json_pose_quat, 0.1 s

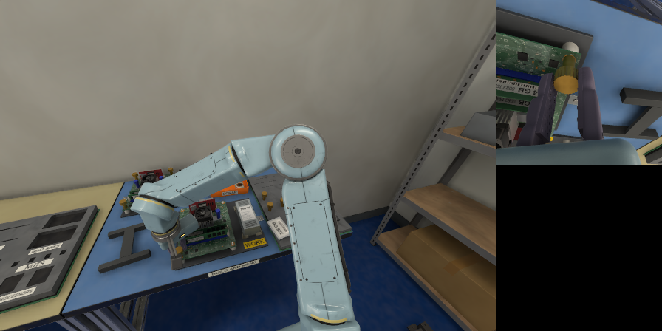R 376 278 46, 0 0 -100, -49 87 0, 21. Camera 26 160 527, 81 -23 -53, -28 -96 0
{"arm": {"position": [0.376, 0.278, 0.046], "rotation": [0.001, -0.251, 0.968, 0.001], "gripper": 0.021}}

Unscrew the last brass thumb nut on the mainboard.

{"arm": {"position": [0.372, 0.274, 0.046], "rotation": [0.001, -0.467, 0.884, 0.001], "gripper": 0.000}}
